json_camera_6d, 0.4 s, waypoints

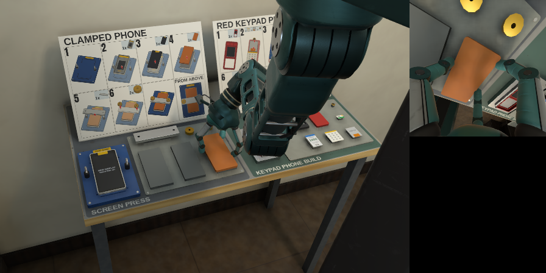R 46 25 1181, -6 74 67, 93 -19 30, 84, tips 0 -57 152, 40 23 152, -41 24 152. Base. Camera 818, 7 -74 -67
{"arm": {"position": [0.046, 0.025, 1.181], "rotation": [-0.354, -0.642, 0.680, 0.933, -0.195, 0.302], "gripper": 0.084, "thumb": [0.000, -0.057, 0.152], "index": [0.040, 0.023, 0.152], "middle": [-0.041, 0.024, 0.152]}, "base": [0.000, 0.000, 0.000]}

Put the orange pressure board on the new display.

{"arm": {"position": [0.026, 0.010, 1.158], "rotation": [-0.354, -0.642, 0.680, 0.933, -0.195, 0.302], "gripper": 0.068, "thumb": [0.000, -0.047, 0.152], "index": [0.032, 0.018, 0.151], "middle": [-0.034, 0.020, 0.151]}, "base": [0.000, 0.000, 0.000]}
